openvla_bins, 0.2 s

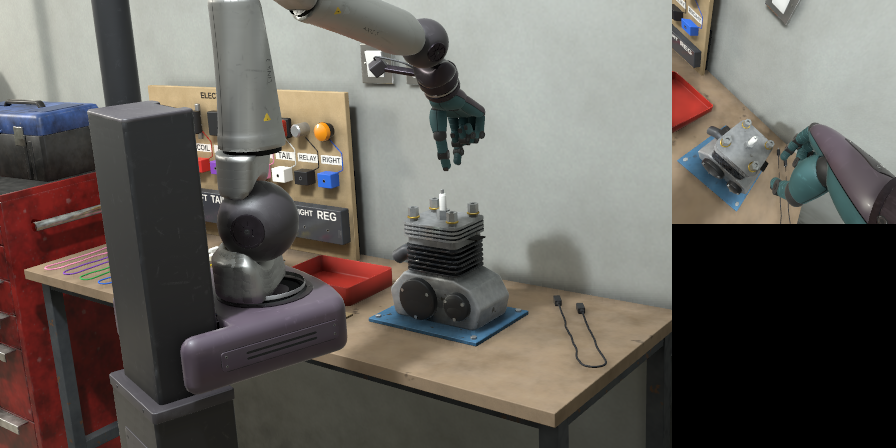R 198 -110 1625, 7 97 25, 53 -25 81, 16, tips 15 25 125, 15 69 125, 6 44 74, -10 40 66, -21 39 60. Base. Camera 1451, -7 -96 -26

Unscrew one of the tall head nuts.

128 126 135 128 127 128 43 128 128 128 128 128 128 128 128 128 128 128 128 128 128 128 128 128 128
